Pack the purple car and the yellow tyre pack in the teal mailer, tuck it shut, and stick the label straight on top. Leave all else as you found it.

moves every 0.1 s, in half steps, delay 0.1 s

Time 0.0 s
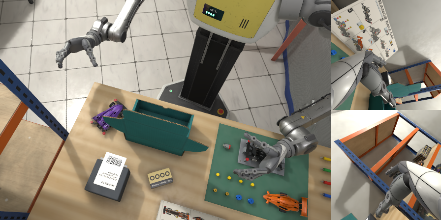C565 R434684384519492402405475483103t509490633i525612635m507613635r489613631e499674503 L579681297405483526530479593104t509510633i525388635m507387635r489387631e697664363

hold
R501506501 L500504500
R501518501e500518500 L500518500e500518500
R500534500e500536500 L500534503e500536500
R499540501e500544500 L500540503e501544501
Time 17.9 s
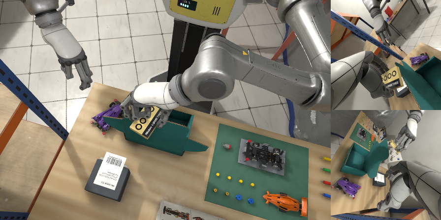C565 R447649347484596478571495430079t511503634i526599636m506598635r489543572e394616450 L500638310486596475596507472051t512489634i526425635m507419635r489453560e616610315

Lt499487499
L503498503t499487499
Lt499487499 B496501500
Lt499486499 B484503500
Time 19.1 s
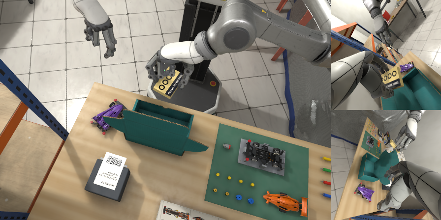C565 R462648376484596477571495430079t511503634i526599636m506598635r489543572e408617477 L515638338486596475596507472051t512489634i526425636m507419635r489453560e629611342

Lt498487499
Lt498486499
Lt498486499
Lt498487499
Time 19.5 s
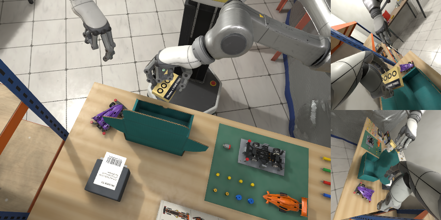C565 R461649374484596478571496430079t511503634i526599636m506598635r489543572e409617478 L514639337486596476596507472051t512489634i526425636m507419635r489453560e630611343

Lt498487499
Lt498487499
Lt498486499
Lt498486499
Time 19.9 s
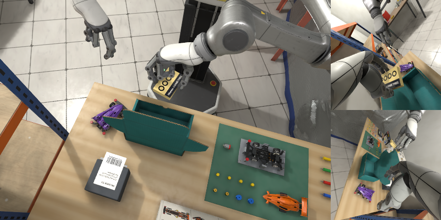C565 R461649375484596478571496430079t511503634i526599636m506598635r489543572e409617478 L514638337486596476596507472051t512489634i526425636m507419635r489453560e630611343

L504500504t498487499
L504520501t498487499
L503548497t498487499
L500574494t498486499
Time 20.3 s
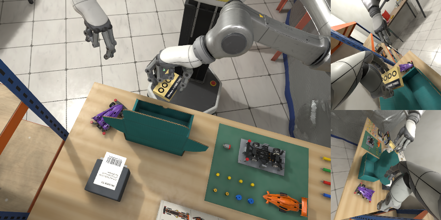C565 R461649375484596478571495430079t511503634i526599636m506598635r489543572e409616478 L514642337486596476596507472051t512489634i526425636m507419635r489453560e630612343

L500592494t498486499
L501598496t498487499
L503598494t498487499
L503600494t498487499
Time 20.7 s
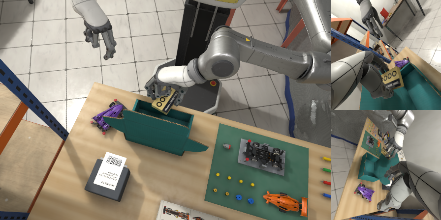C565 R461649375484596478571496430079t511503634i526599636m506598635r489543572e409617478 L513662335486596476596507472051t512489634i526425636m507419635r489453560e631624343

L501600496t498486499
L501598493t498486499
L501600493t498487499
L503600497t498487499
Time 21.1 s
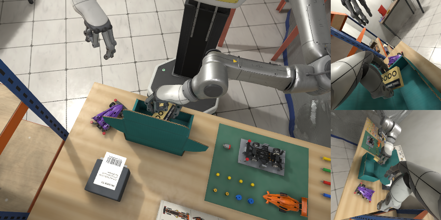C565 R461649375484596478571496430079t511503634i526599636m506598635r489543572e409616478 L513681334486596476596507472051t512489634i526425636m507419635r489453560e631638346

L503598500t498487499
L503598503t498486499
L503594503t498486499e491550519
L503584503t498487499e489542517
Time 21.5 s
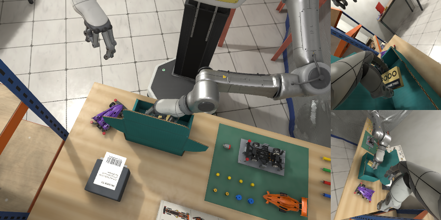C565 R461649375484596478571496430079t511503634i526599636m506598635r489543572e409616478 L513706333486596476596507472051t512489634i526425636m507419635r489453560e630651350

L501568501t498487499e491534516
L503552503t498487499
L504538501t499489499i499506498m500504499
L503520503t499496500i500502500m500501500
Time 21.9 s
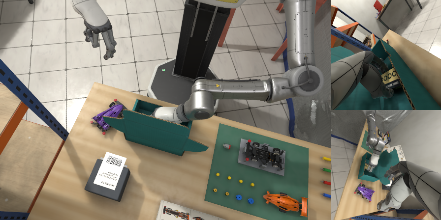C565 R461649375484596478571496430079t511503634i526599636m506598635r489543572e409616478 L513719333486596476596507472051t512489634i526425636m507419635r489453560e628658354

Lt500501500i500499500m500499500
hold
Li500498500m500499500
L501502501499500499500t500501500m500499500
Lt500502500i500496500m500497500
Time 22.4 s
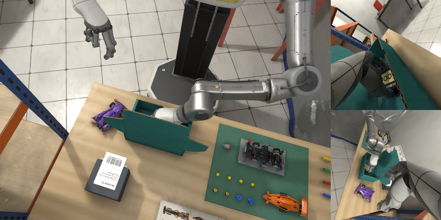C565 R461649375484596478571496430079t511503634i526599636m506598635r489543572e409617478 L513721333486596476596507472054t512492634i525424636m507418635r489453560e628660354

Lt499504500i500491500m500493500r500501503
Lt500502500i500487500r500501505
Lt500501500i500484500r500501506
Li500488499r500501506
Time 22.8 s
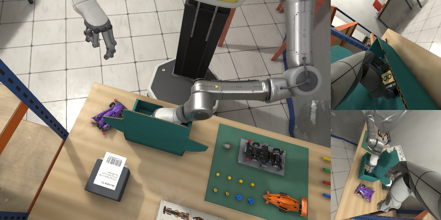C565 R461649375484596478571495430079t511503634i526599636m506598635r489543572e409617478 L513722333486596475596506472064t511494634i525416636m507412635r489454563e628660354

Lt501496500i500498500r500502506
Lt500497500i500501500m500501500
Lt500493500i500504500m500503499r500501501
Lt501488500i500505500m500505499r500500497
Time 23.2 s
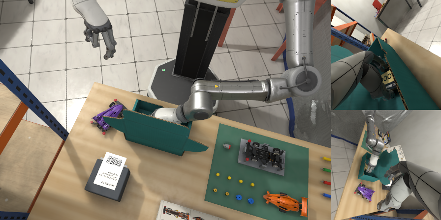C565 R461649375484596478571495430079t511503634i526599636m506598635r489543572e409617478 L513722333487596475596506472068t511493634i525408635m507411635r489456570e628660354

R501502501 L501496501t501486500i500506500m500505499
R502522491 L500474503t501486500i500506500r500500497
R503546476500498503500 L501444501t500501500i500499500m500496501r500501503
R504570463 L506414500501502501500t499504500m499496501
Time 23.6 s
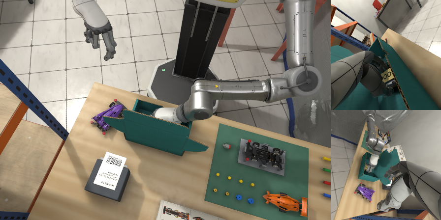C565 R461651374484596478571496430079t511503634i526599636m506598635r489543572e409618477 L513720333487596475596506472054t513484634i525414635m507414635r489456567e628659354

R505592453499498504500 L513394495501504501500t500501500i500501500m499499500
R505604447497496506500 L540396480503518500500t500499500i500507500
R506608446497496506500 L571406464507532498500t500499500i500510500
R507610444497496506500 L587408452510542498500t500497500i501500500m501502500e542404481
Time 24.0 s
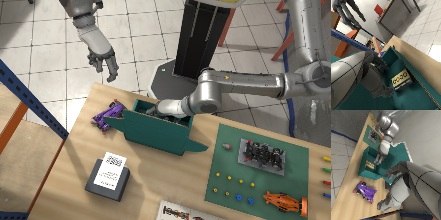C565 R461670364482596477573498431079t511503634i526599636m506598635r489543572e411635468 L517700331485596476594506466056t513486634i525415635m506411635r489457571e633645349

R506608446 L591410450511548497500t501492500i500499500m500505500r500499499
R505596453499498504500 L590410452511552497500t500498500i500503500m500502500r500500501
R504582460499498504500 L587408455511554497500t500497500i500505500m500504500r500500501
R503564470496498504500 L587408455513554498500t501496500i500505500m500505500
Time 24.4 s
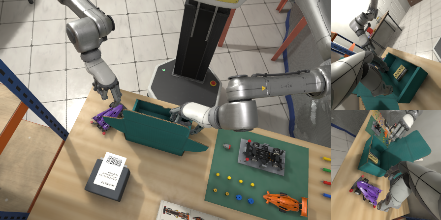C565 R462691353480595477574499433079t511503634i526599636m506598635r489543572e417652459 L533684322481597486581507441049t513481634i525418635m507415635r489456570e641629346

R503544479 L584412455513550498500
R502524489 L575420460510544498500t501496500m500505500
L565434467508538497500t500501500m500501500
L551450474507530495500t500496499i500502499m500502499r500500499
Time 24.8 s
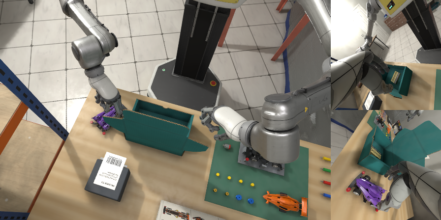C565 R462704347479595476575500434079t511503634i526599636m506598635r489543572e421659455 L552663312478598502550513415039t514477634i525424635m507420635r489457572e638621344

R500498503 L537462483504522496500t500499500i501500500m500501500r500500499e461468492
L521478492503514497500t500499500i500500501m501500500
Lt500496499i500502500m500502500r500500499
Lt500499500i499500500m500500501r500500501
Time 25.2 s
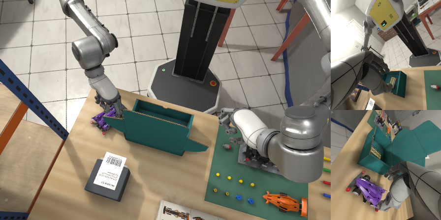C565 R462704346479595475575500434079t511503634i526599636m506598635r489543572e421659455 L560656308480598508536515408036t514475634i526425635m507422635r489457571e632615343

Li500499500m500502501r500500501
R501500501 Lm500501500
R500520503
R502542504
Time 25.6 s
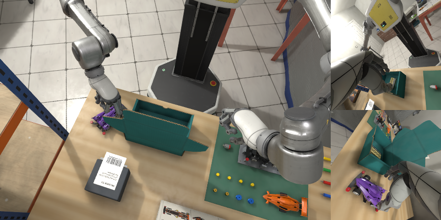C565 R462704346478594475575500434079t511503634i526599636m506598635r489543572e421659455 L561655307481598509535516408034t514474634i526424636m507424635r489457571e632615343

R500554506
R502556504
R502552504
R502544504
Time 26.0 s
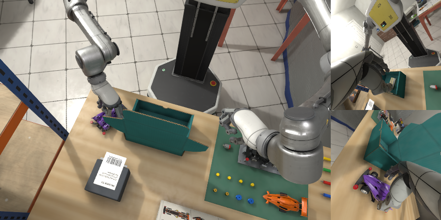C565 R462716347479595475575500434079t511503634i526599636m506598635r489543572e423664457 L561655307481598509535516408034t514474634i526424636m507424635r489457571e632615343

R502526504
hold
hold
Ri500499500m500499500
Rt501504500i500496500m500495500
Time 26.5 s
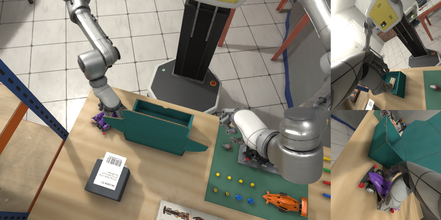C565 R462721347479595475575500434079t511503634i526599636m506598635r489543572e425667458 L561655307481598509535516408034t514474634i526424636m507424635r489457571e632615343

Ri500496500
Ri500496500m500495500
Rt501504500i500496500m500495500
Ri500496500m500495500
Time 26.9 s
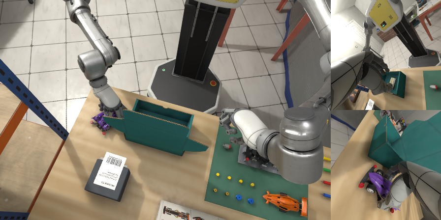C565 R462721347478594475575500434070t511507634i526594636m506593635r489543572e425667458 L561655307481598509535516408034t514474634i526424636m507424635r489457571e632615343

Rt501504500i500496500m500495500
Rt501504500i500495500m501500500
Rt501504500i500495500m500501500
Rt501504500i500495500m500501500
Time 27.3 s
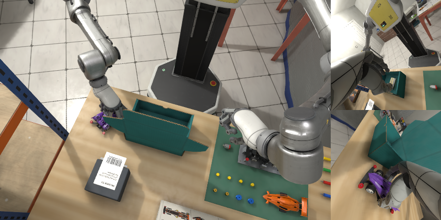C565 R462721347478594475575500434061t512511634i526589636m507589635r489543572e425667458 L561655307481598509535516408034t514474634i526424636m507424635r489457571e632615343

Rt501504500i500495500
Rt500501500i500499500
Rt500506500i500497500m500496500r500500499
Rt501513499i499494499m500493499r500500497
Rt501518498i499491499m500492499
Rt501517498r500500497
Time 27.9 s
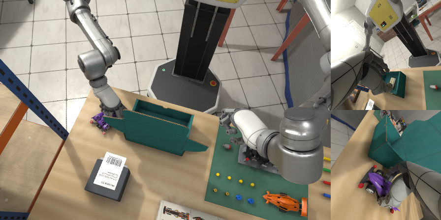C565 R462721347478594475575500434056t513514634i526585636m507588635r489543570e425667458 L561655307481598509535516408034t514474634i526424636m507424635r489457571e632615343

Rt501518497i499490498m500491498r500500497
Rt501518497r500500497
Rt501518497i499490499r500500497
Rt501518497i499491499r500501497
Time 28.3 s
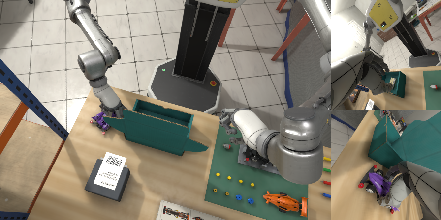C565 R462721347478594475575500434054t513515634i526584635m507587635r489544566e425667458 L561655307481598509535516408034t514474634i526424636m507424635r489457571e632615343

R501496501t501518497r500501497
R501472501500502500500t501518498r500501497
R502444504t501518498
R501422514500512500500t501518498r500501498
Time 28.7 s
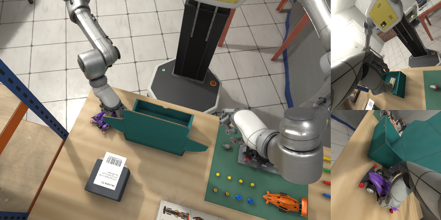C565 R462719347478595476575500433054t513515634i526584635m507587635r489545563e425666458 L561655307481598509535516408034t514474634i526424636m507424635r489457571e632615343

R502410521500522500500t501519498
R512414522500530500500t501518498r500502499e500500497
R528424517500534500500t501518497
R551438503501536501500t501518497
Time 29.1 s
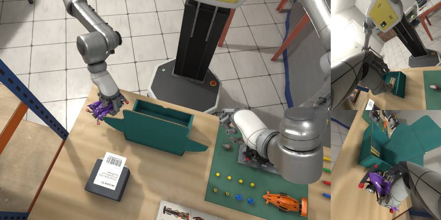C565 R462702351475594479564500423054t513515634i526584635m507587635r489546560e422663459 L561655308481598509535516408034t514474634i526424636m507424635r489457571e632615343

R572450492501536501500t501518497
R587462482500536500500t501518497
R594472474500536500500t501518497
R596486469501536501500t501518498
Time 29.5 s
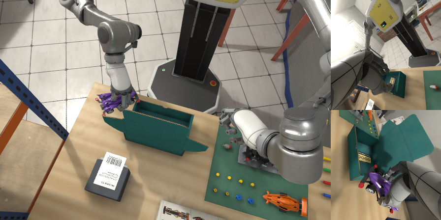C565 R473692351471595485545500410054t513515634i526584635m507587635r489547560e430670447 L561655307481598509535516408034t514474634i526424636m507424635r489457571e631615343

R595498464501536501500t501518498
R593510460500536500500t501518498
R590518458499534501500t501519497
R583522459500532503500t501519497
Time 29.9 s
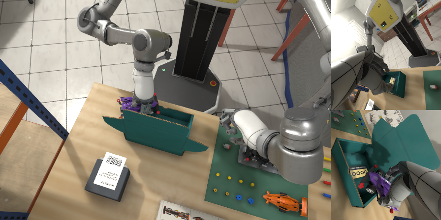C565 R495690342469595495515500401054t513515634i526584635m507587635r489547560e449678425 L561655307481598509535516408034t514474634i526424636m507424635r489457571e632615343

R576522464499530501500t501518497
R561518472500524500500t501518497
R546512479500518500500t501518497
R525506490t501518497
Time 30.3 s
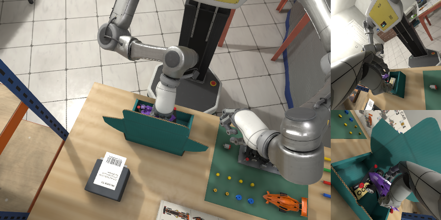C565 R510695334468595503493501400054t513515634i526584635m507587635r489547560e468681413 L561655307481598509535516408034t514474634i526424636m507424635r489457571e632615343

Rt501518498
Rt501518498
Rt501518497
Rt501519497m500492499
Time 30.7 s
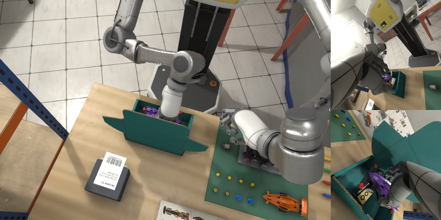C565 R514696333468595504489501401054t513515634i526584635m507587635r489547560e472681410 L561655307481598509535516408034t514474634i526424636m507424635r489457571e632615343

Rt501519497
Rt500518498
R499500501t500518497
Rt500518497
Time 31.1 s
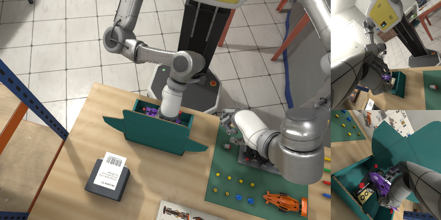C565 R514696333468595504489501401054t513515634i526584635m507588635r489547560e472681410 L561655307481598509535516408034t514474634i526424636m507424635r489457571e632615343

R497498503t500518497
Rt500518497
Rt500518497
R500500503t500518497
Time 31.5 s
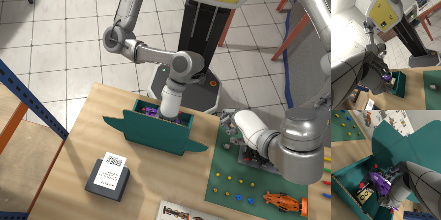C565 R513696333468595504489501401054t513515634i526584635m507588635r489547560e472681411 L561655307481598509535516408034t514474634i526424636m507424635r489457571e632615343

R500516503t500518497
R500538503t500518497
R500554503t500518497e495514517
R499562504t500518497e495514520
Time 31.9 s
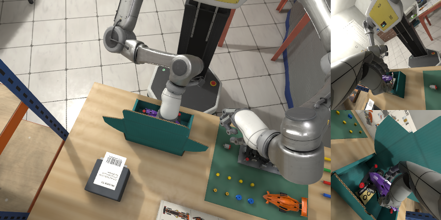C565 R513702333468595504489501401054t513515634i526584635m507588635r489547560e472683412 L561655307481598509535516408034t514474634i526424636m507424635r489457571e632615343

R497558503t500518497e498514520
R499548504t500518497e501512514
R500536503t500518497
R499528501t500515498i499493499m500493499
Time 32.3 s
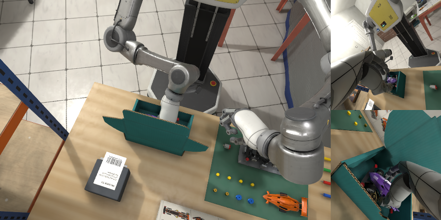C565 R513714333467594504489501401054t513515634i526584635m507588635r489547560e471686416 L561655307481598509535516408034t514474634i526424636m507424635r489457571e632615343

R499516501t500506500i500497500m500497500
Rt500499500i500501500m500501500
hold
R500500503i500501500m500501500
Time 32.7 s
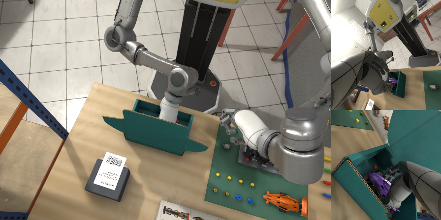C565 R513717333468594504489500401057t512513634i526585635m507589635r489547560e471687418 L561655307481598509535516408034t514474634i526424636m507424635r489457571e632615343

Rt500499500i500501500m500501500
Rt500498500i500503500m500503500
Rt499494500i500507500m500506500r500499503
Rt499496500r500499505
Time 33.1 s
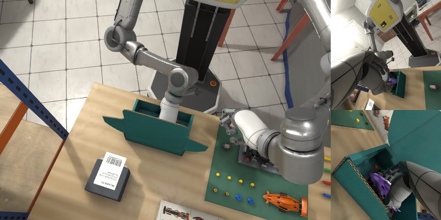C565 R513717333468595504489500401061t512512634i526588635m507591635r489547560e471687418 L561655307481598509535516408034t514474634i526424636m507424635r489457571e632615343

Rt500498500m500502500r500499506
Rm500499500r500499506
Rm500498500r500498505
Ri499500500r500498504
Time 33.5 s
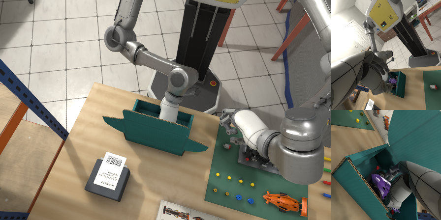C565 R513717333468595504489501401068t512509634i526593635m507594635r489545568e471687418 L561655307481598509535516408034t514474634i526424636m507424635r489457571e632615343

hold
hold
R500468503 L479512500500498500500t500499500i500501500
R499436504t500502500i500498500m500498500 L457528494500496500500t500495499i500503499m500502499r500500499
R496420504500488497500t501506500i500495500m500495500 L443538491500496500500t500499500i500501500m500501500r499500500
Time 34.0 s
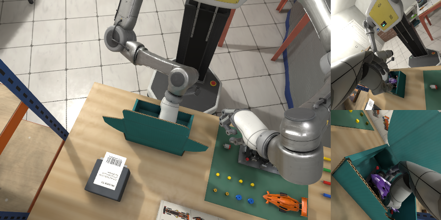C565 R513715333467594504489500401068t512509634i525593635m507593635r489543571e471687417 L560656307481598509535516408034t514474634i526424636m507424635r489457571e630615343

R492422506501472496500t501509500i500492500m500492500 L442538493500496500500t500498500i500502500m500501500r500500499
R488444510503456494500t502510500i500490500m500490500e439468504 L450532495499496499500t500495499i500503500m500502500r500500498
R487470515503442494500t502510500i500489500m500489500 L463524499499496499500t500501500i500499500m500501500r500500501
R487484515502438491500t501506500i500494500m500497500 L479510502i500498500r500500501
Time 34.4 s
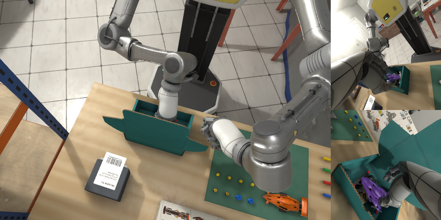C565 R512700334470595498509501400051t513517634i525584635m507585636r489543571e464682416 L548665304481598510538517409028t515471634i526427635m507425635r489457570e618619342

R487488515504438490500t500503500i500498500m500498499
R485488513504436490500t500498500i500499500m500498500
R486488512504436490500t500501500i500496500m500495500
R484486512504436490500t501504500
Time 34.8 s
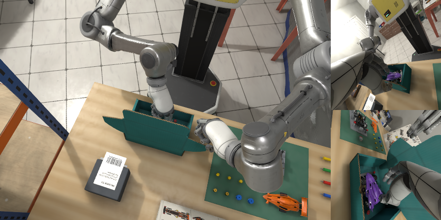C565 R510697336478597488553502415039t514523634i525578635m507579635r489543571e448675422 L545666304481598509539516409031t515473634i526425635m507426635r489457571e616620342

R479482511504438490500
R469472507504438490500i500498500m500498500
R456460503504438490500t500509498i500495499m500494498r500500498
R440442497504438490500t500499500i501500500m500499500r500500501
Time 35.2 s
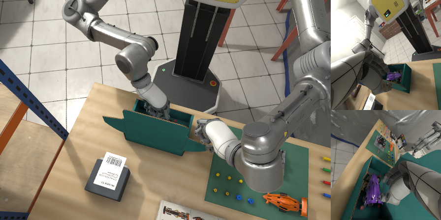C565 R505694338491598483586500449032t515526634i525574635m507575635r489543571e435662425 L545666304481598509539516409031t515473634i526425635m507426635r489457571e616620342

R430430493505438488500t500498501m500502501r500500501e476424476
R426424492507436490500i500503500e494436465
R426422492505436491500
R426422489505438491500 L503498503
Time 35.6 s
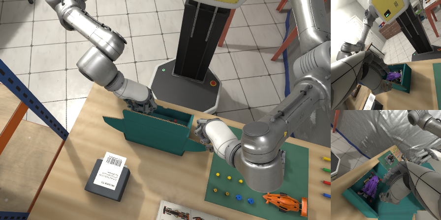C565 R492681337505599484600494493031t515526634i526574635m507574636r489543572e429646421 L545666304481598509539516409031t515473634i526425635m507426635r489457571e616620342

R427428485505440491500
R434448475504444493500
R445472466505450494500e564444415
R461494462506462497500e568440419
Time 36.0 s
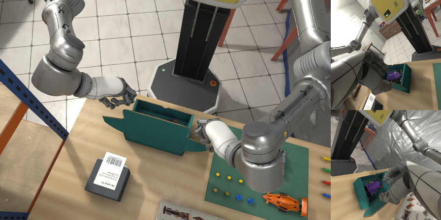C565 R476666333518598491592487537032t515526634i526575635m507575636r489543572e434634409 L545666304481598509539516409031t515473634i526425635m507426635r489457571e616620342

R473504464503474500500e567446429
R485504481500486503500e547468454
R497500497
R500500506500500503500
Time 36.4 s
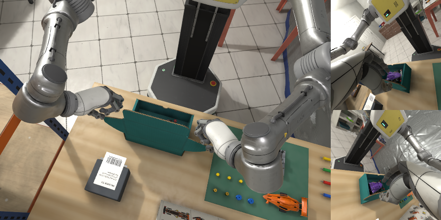C565 R470666326522597497582483555032t515526634i526575635m507575636r489543572e445624397 L545666304481598509539516409031t515473634i526425635m507426635r489457571e616620342

hold
hold
L501500501
R504498501
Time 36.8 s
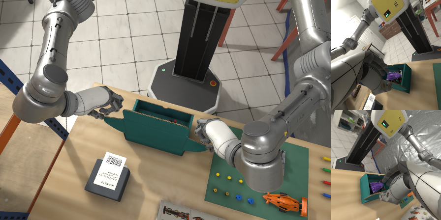C565 R470666326521598497582484555032t515526634i526575635m507575636r489543572e445624396 L545666304481598509539516409031t515473634i526425635m507426635r489457571e616620342

hold
hold
hold
R502528504500502500500t500501500m500499500e509500490 L502526504500498500500
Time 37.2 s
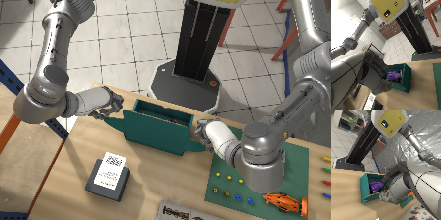C565 R470666326521598497582484555032t515526634i526575635m507575636r489543572e445624396 L545666304481598509539516409031t515473634i526425635m507426635r489457571e616620342

R502556504501506499500t501503500m500497500e508510494 L502556504501494499500t500499500i500501500m500501500
R502558504503518497500t501504500i500497501 L500562506503482500500t500500501i500501500m500499500
R505546507503532497500m500498500 L500546508504468501500t500496500i500502500m500502500r500500499e538532505
R506528514504546496500t500502499i500501500m500498499 L505528515506452503500t500499500i500501500m500501500r500500501e571524505
